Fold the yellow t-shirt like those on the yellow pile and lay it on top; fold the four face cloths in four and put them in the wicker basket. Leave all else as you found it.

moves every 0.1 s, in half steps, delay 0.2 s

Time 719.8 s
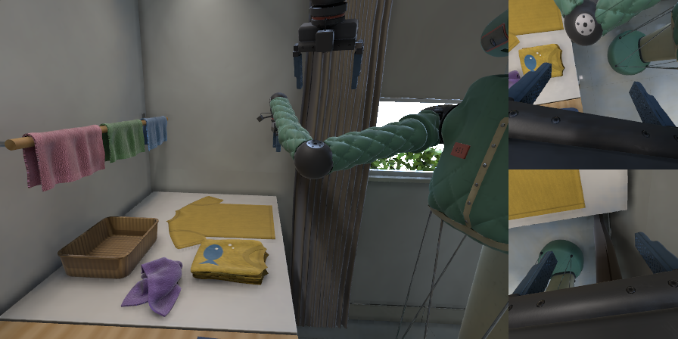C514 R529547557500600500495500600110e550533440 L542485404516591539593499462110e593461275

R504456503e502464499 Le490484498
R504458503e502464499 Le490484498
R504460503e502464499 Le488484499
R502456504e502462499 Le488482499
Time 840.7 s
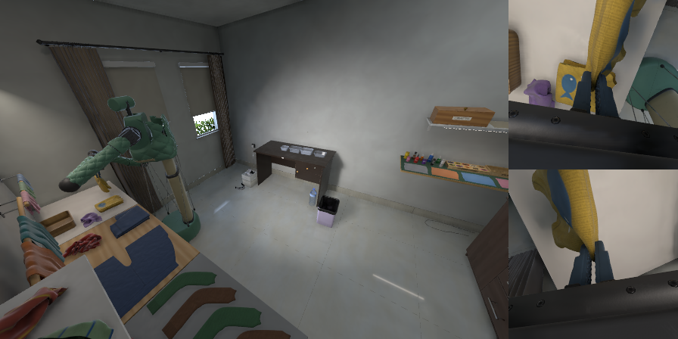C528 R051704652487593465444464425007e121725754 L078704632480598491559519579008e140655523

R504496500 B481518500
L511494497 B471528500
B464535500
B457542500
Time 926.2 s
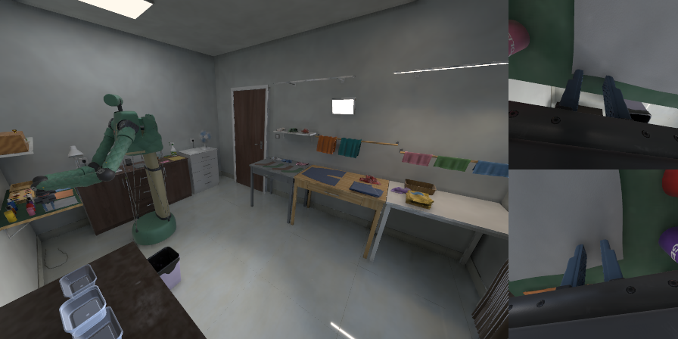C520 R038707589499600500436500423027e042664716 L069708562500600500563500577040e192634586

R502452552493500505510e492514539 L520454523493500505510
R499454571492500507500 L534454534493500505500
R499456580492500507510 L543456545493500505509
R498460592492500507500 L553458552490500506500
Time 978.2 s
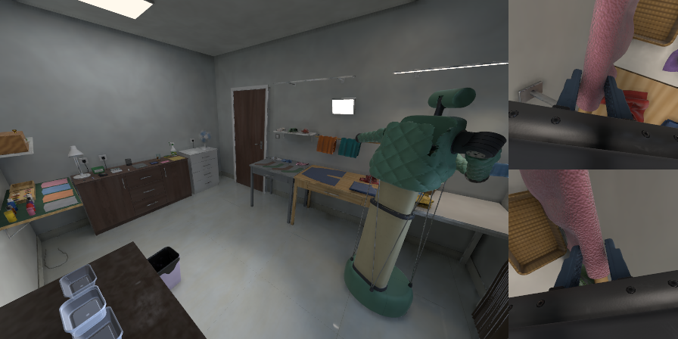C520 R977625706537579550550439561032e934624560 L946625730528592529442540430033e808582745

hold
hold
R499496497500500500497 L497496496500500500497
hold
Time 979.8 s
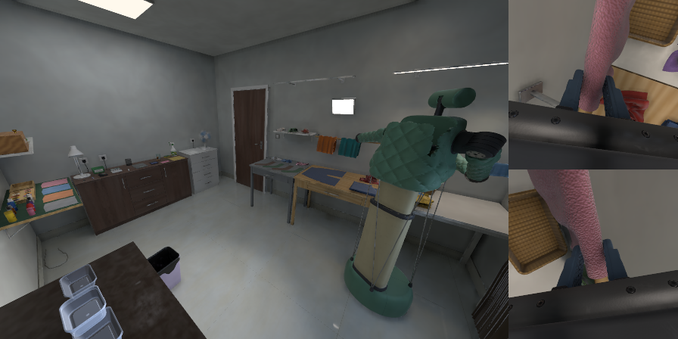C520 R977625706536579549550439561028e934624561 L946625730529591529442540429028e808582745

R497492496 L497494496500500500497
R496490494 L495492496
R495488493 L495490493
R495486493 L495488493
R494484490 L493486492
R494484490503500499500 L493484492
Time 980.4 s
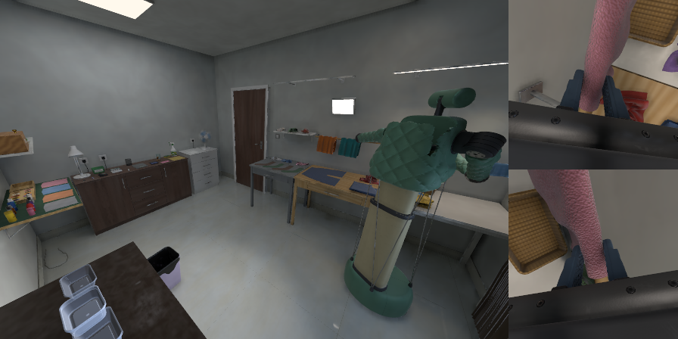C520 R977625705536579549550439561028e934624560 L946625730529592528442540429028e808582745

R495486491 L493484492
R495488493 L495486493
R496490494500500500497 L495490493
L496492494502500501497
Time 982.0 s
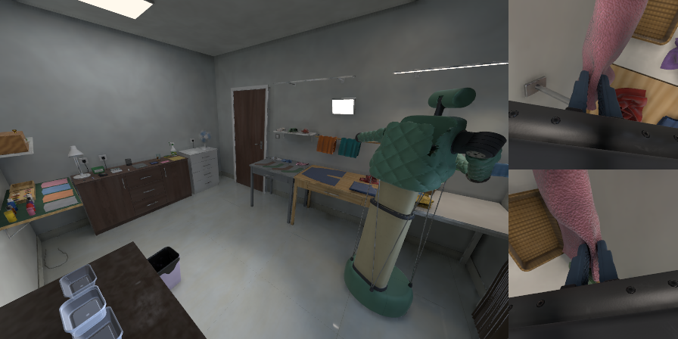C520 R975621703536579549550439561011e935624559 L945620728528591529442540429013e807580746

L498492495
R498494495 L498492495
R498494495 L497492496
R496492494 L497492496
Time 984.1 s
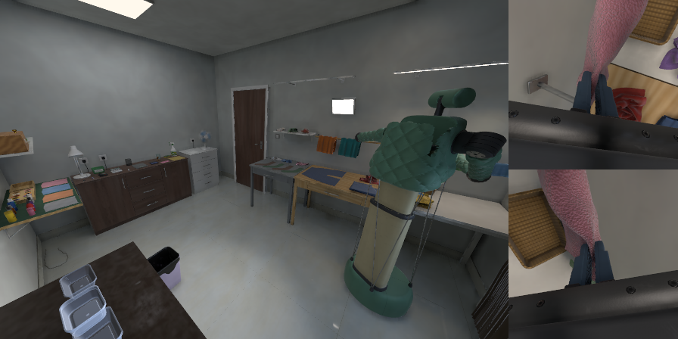C520 R974618702535581548551441562007e936622560 L944617727529591530442542430008e807579746

R494470490493500505500 L494472488504500497500
R494468490492500507500 L494470490504500497500
R494472490492500507500 L492472489
R493470492493500505500 L492472489503500499500
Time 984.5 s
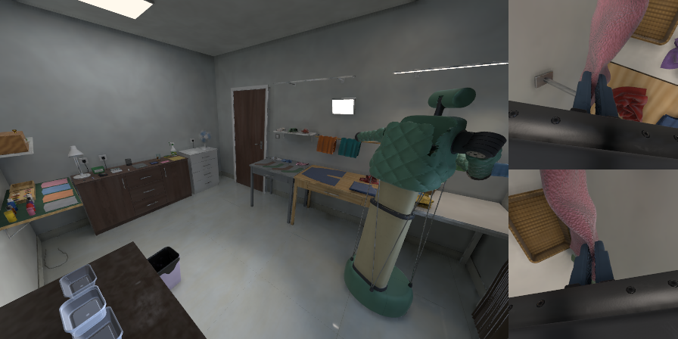C520 R973613701532584544553445565007e937619561 L943613726531590532443544431008e806579746

R493474492493500505500 L494476490504500497500
R493476492494500504500 L495476491
R495480493496500505500 L495482491503500499500
L497488492
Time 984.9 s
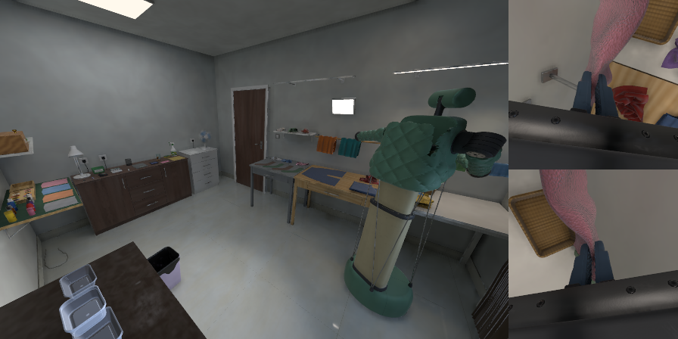C520 R972608700528587540556451567007e938614564 L942608725532589533444546431008e806577746

R498492495
hold
L497496496
hold
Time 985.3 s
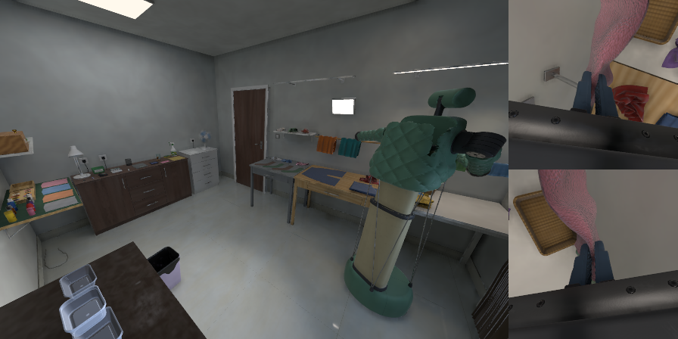C520 R972606699527588538556453568007e938613565 L942607724532588534444547432008e806577746

hold
hold
hold
hold
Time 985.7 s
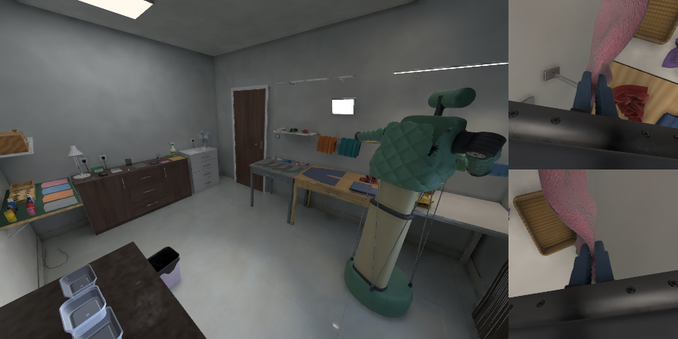C520 R972606699527588538556453568007e938613565 L942607724532588534444547432008e806577746

hold
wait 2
Re483504521
Re464520534
Re447532545
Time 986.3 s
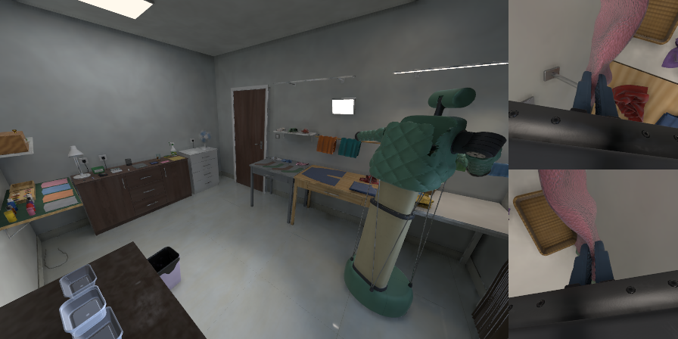C520 R972606699527588538556453568007e938614566 L942607724532588534444547432008e806577746

Re440534551
Re440530551
Re440526551
Re454514540
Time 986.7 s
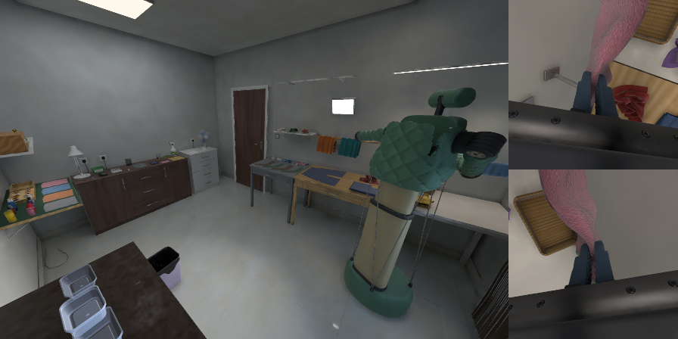C520 R972606699527588539556453568007e926622573 L941607724532588534444547432008e806577746

hold
R500496496
hold
hold
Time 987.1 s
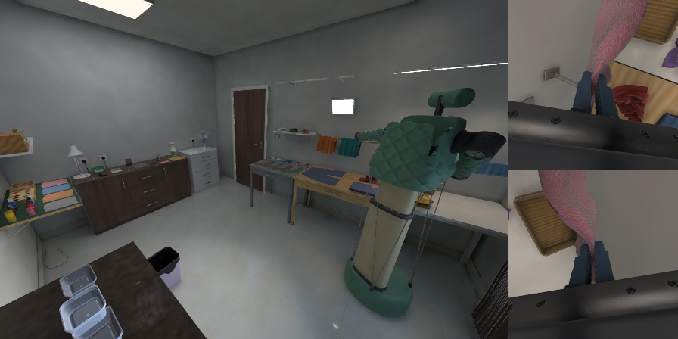C520 R972606699527588539556453568007e920625577 L942607724532588534444547432008e806577746

hold
hold
hold
hold
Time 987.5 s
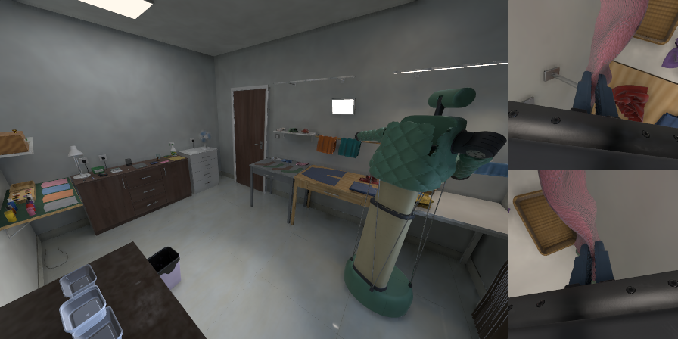C520 R972607699527588538556453568007e921625577 L942607724532588534444547432008e806577746

hold
R493486483504500495500e516494490 L493486483504500495500
R485474471508500493500e532498466 L485474471508500493500
R482470460511500492500e541500453 L481468462511500490500
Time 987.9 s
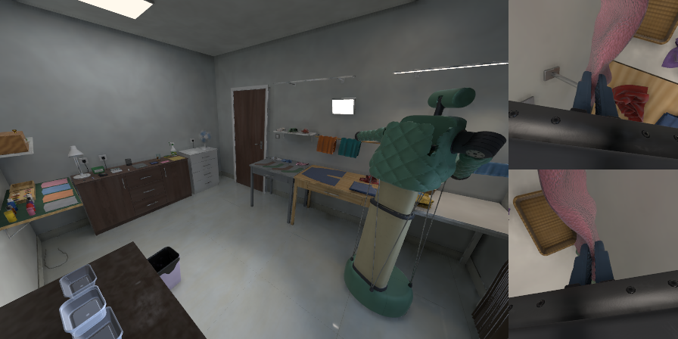C520 R972606699527588539556453568007e922626575 L941607724532588534444547432008e806577746

R482470458513500491500e538500449 L481468457513500491500e499494502
R483474456514500489500e525510452 L482474456514500489500
R485478457514500489500 L485476457514500489500
R487488458511500492500 L489488459511500490500
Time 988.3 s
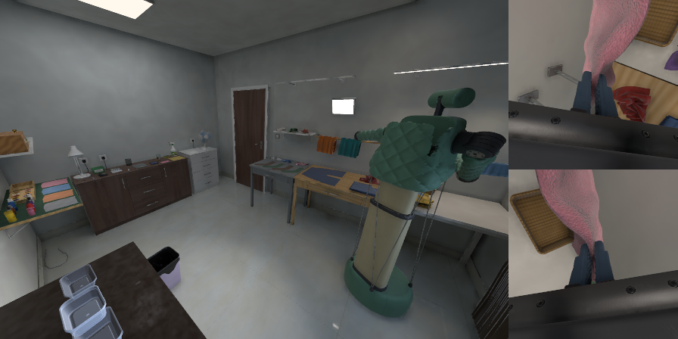C520 R969602693532584544553445564007e928627566 L938602718537584540447555435008e805576747

R491494458507500495500 L493494459508500493500
R499502455 L499504455
R506512452 L505512449499500502500
R513520446499500502500 L511520445
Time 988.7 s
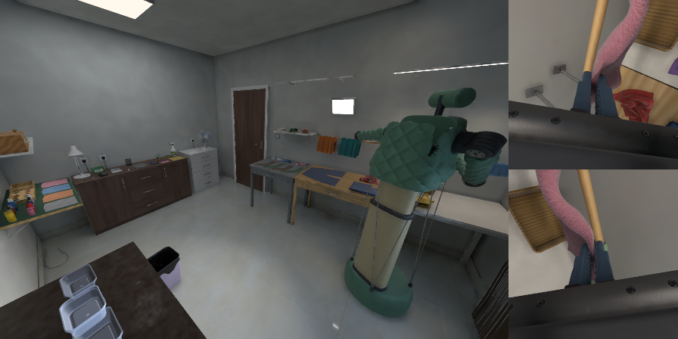C520 R967599685538578551550437560007e929632557 L936599710543577547451564440007e806576747

R517528442 L518528440496500503500
R523536438497500501500 L523534438
R527542435496500503500 L527542435
R531548435e498528450 L531548435499500502500
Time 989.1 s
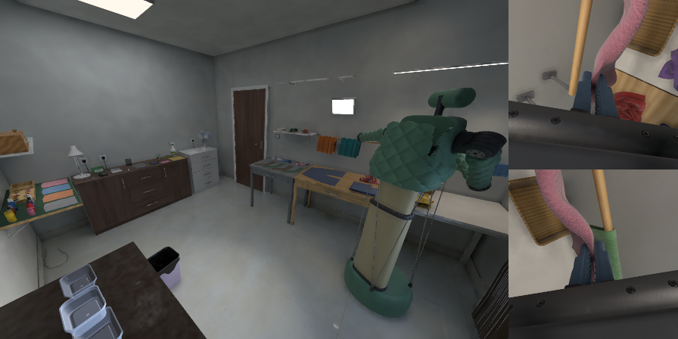C520 R970605673537578551550437560007e930639545 L939605698542578546450562439007e817583744

R535552437497500501500e494530448 L535552437496500503500e566540474
R538554436497500501500 L538552436e565540471
R538554436496500503500 L538554436497500501500e565542467
R538554436 L538554436498500504500
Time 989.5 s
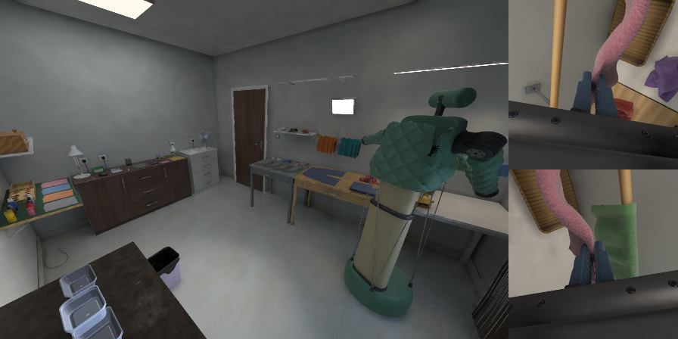C520 R977615660536579549551439561007e929646532 L947616685541580544450560438007e830591739

R536552440498500504500 L537552438496502503500
R535550441496500503500 L535550441496502503500
R534548443494500504500 L534550443496500503500
R536548444494500504500 L536548444496500505500
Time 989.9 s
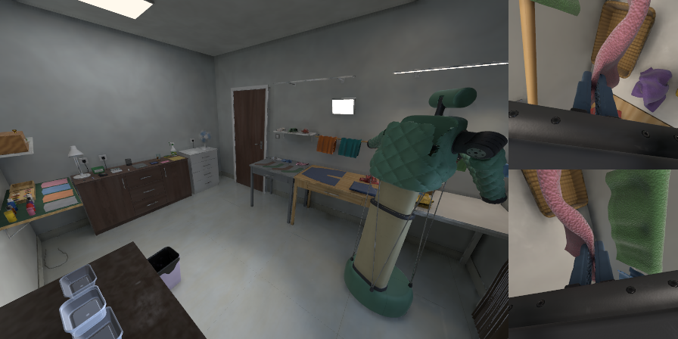C520 R985627648534581547552442562007e929650520 L955627672540581543448558437007e842599732

R540548444496500505500 L539548443494500504500
R540550444496500505500e497508465 L539550443494500504500
R540552444496500505500e495508469 L539552443496500505500
R537550447496500505500 L537550447496500505500
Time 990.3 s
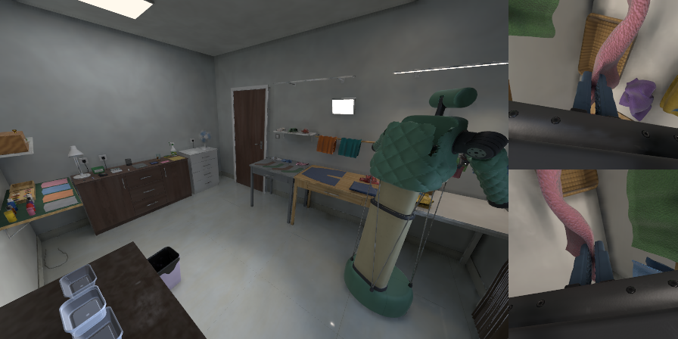C520 R992636638532584544553445564007e929651512 L962637663537584540447555436008e850605726

R539550448494500504500 L539548448494500504500e548526456
R536550449 L538550449
R538552449496500503500 L538550449496502503500
R534552452496500505500 L534552452496500505500
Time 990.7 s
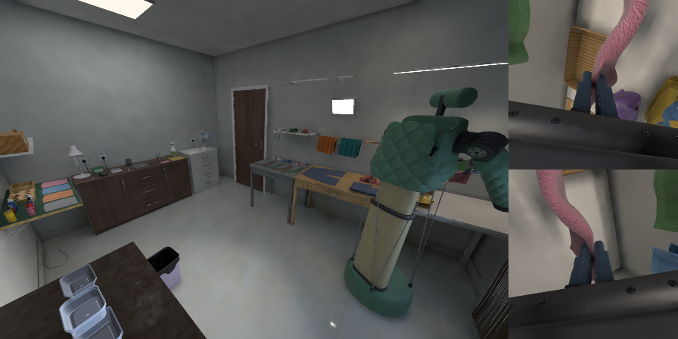C520 R999648627529586542555449566007e928653504 L970648652534586537445551433008e859612717

R533548456496500505500 L533548456494500504500
R530550457494500504500 L530550457494500504500
R528550460 L528550460
R526548464496500503500e500502496 L525548463496500503500
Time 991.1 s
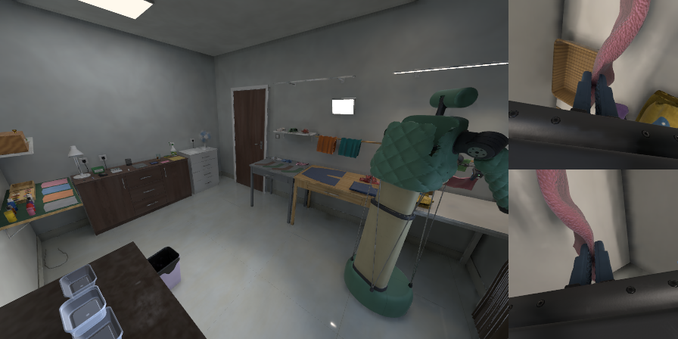C520 R999659618527588539556453568007e927653497 L978659643532588534444547432008e867617709

R524548465496500505500 L522548464496502503500
R518546467496500505500 L520546468496502503500
R517546468496500503500 L517546470496500503500
R515544474496500503500 L515544474495500502500e521516466
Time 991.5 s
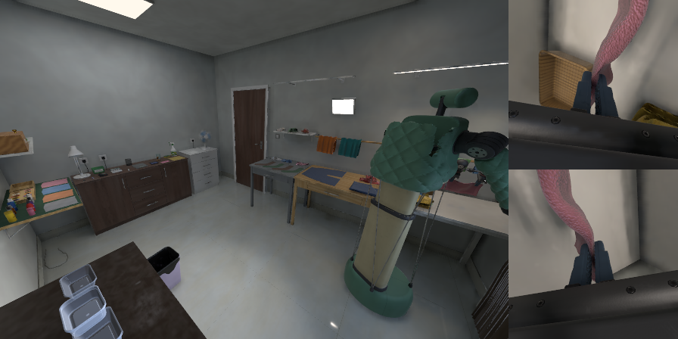C520 R999671610524590536557457570007e926654492 L984671634530590531442543431008e873624699

R513542477495500502500 L512542475495500502500
R510540480 L510540480496500503500
R510540480496500503500 L508540479496500503500
R509536482496500503500 L508536484496500503500
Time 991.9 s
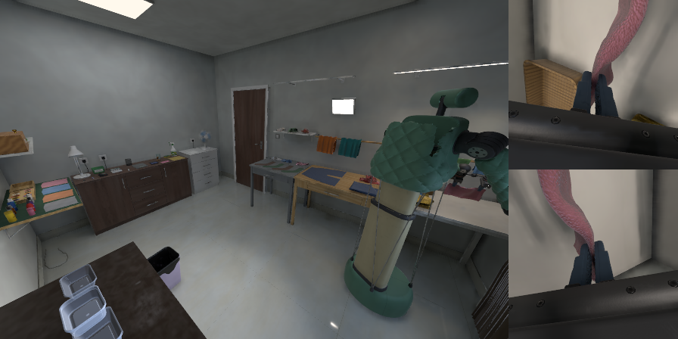C520 R999680605523591533558460571007e926654491 L988680630528591529442540429008e874626695

R507530486 L507532486
R502518492 L503518490
hold
hold
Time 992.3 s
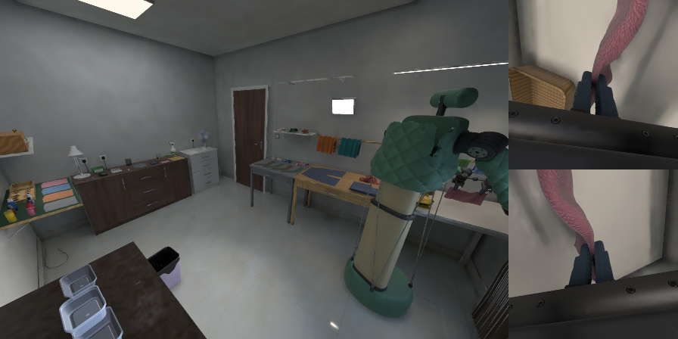C520 R999689601521593531559462572007e925654489 L990689626526593527441538429008e876630690

hold
hold
hold
R496496505499500502500 L498496504
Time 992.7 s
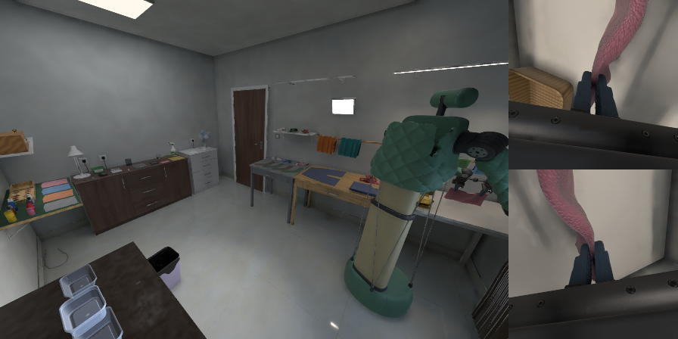C520 R999689601522592531559462572007e925655489 L990689626527593527441538429008e876630690

hold
hold
hold
hold
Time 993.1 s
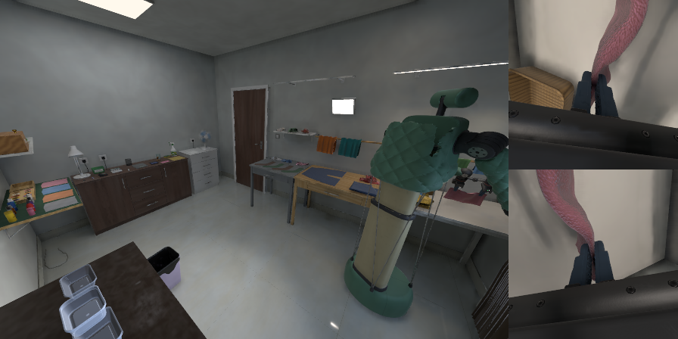C520 R999689602521593531559463572007e925654490 L990689626527593527441538429008e876630690

hold
hold
hold
hold
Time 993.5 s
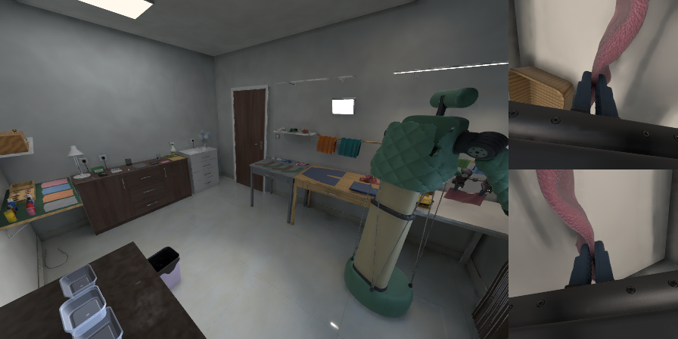C520 R999689601521593531559463572007e925654490 L990689626527593527441538429008e876630690

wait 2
R495504496501500498500 L495504497
R493512492504500497500 L491512496503500499500
R490520489504500495500 L486520491504500495500
R490522489504500495500 L487520489505500494500
